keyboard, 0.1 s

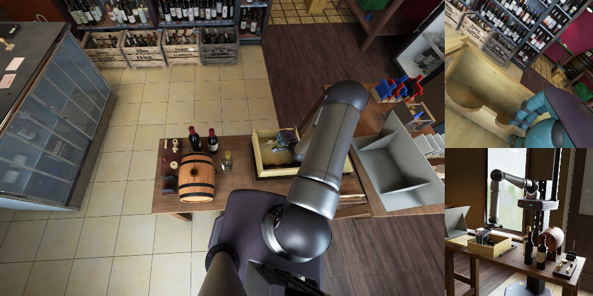R 321 905 483, -1 98 22, -5 -22 97, 3, tips 14 36 124, 24 54 125, 6 55 125, -10 43 56, -22 42 51. Base. Camera 941, 0 90 43, 100 0 0

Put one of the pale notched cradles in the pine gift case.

> d1 r5 z4 thumb 0 -2 0 index 0 2 0 middle 0 2 0
